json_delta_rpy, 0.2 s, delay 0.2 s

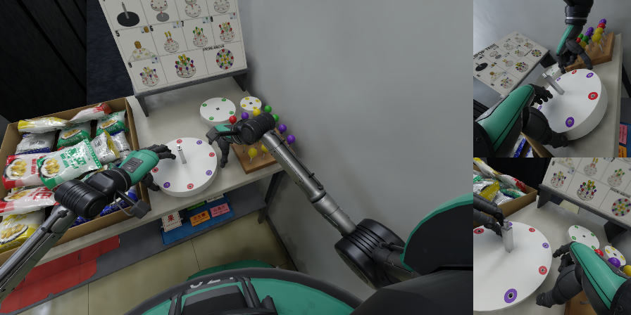R 485 -38 20, -7 29 -95, 97 24 0, 59, tips 15 -3 124, 15 97 125, 6 44 75, -10 40 66, -22 39 59. L 434 125 33, 28 -18 -94, -78 52 -33, 86, tips 16 2 125, 21 -99 125, 4 -98 125, -12 -99 122, -28 -98 105. Base. Camera 109 -16 524, 56 -13 -82, -21 -98 2

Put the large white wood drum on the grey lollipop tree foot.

{"right": {"position": {"x": 0.7, "y": -1.4, "z": 0.2}, "rotation": {"roll": 0.0, "pitch": 0.0, "yaw": -0.2}}, "left": {"position": {"x": -1.2, "y": 1.4, "z": -0.2}, "grip": 0.92, "thumb": {"thumb_x": -0.6, "thumb_y": 2.3, "thumb_z": -0.5}}}
